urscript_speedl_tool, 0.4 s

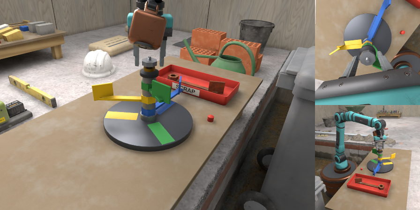R -15 215 606, 0 100 0, 100 0 5, 56. Base. Camera 618, 2 50 86, 100 -3 0

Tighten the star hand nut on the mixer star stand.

speedl(in_tool([0.001, 0.001, 0.001, 0.00, 0.00, 0.01]), a=5)
rq_move(217)
set_base([0.000, 0.000, 0.000])
